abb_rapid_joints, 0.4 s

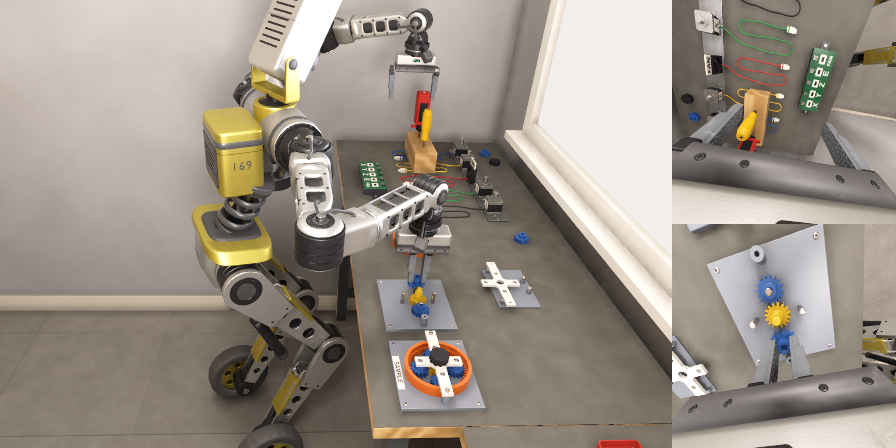R joints 96 113 -97 135 -93 91 -44, 229 -412 55, 0 0 -100, -92 39 0, 17. L joints 120 23 -99 70 -66 102 -65, 499 129 270, 1 0 -100, -92 39 0, 110. Torso joints 320. Base. Camera -356 -1249 773, 36 78 -51, 92 -39 4
T_ROB_R: MoveAbsJ [96.4,112.5,-97.1,135.0,-92.6,90.9,-44.4], vmax, fine, tool0;
T_ROB_R: g_MoveTo 16.6;
T_ROB_L: MoveAbsJ [119.7,23.4,-98.8,70.4,-65.8,102.1,-65.5], vmax, fine, tool0;
T_ROB_L: g_MoveTo 110.0;
Set_torso [320.0];
Set_base [0.0,0.0,0.0];

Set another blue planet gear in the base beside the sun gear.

T_ROB_R: MoveAbsJ [95.4,112.4,-98.7,134.9,-94.1,88.8,-44.3], vmax, fine, tool0;
T_ROB_R: g_MoveTo 0.4;
Set_base [-0.2,0.0,0.0];
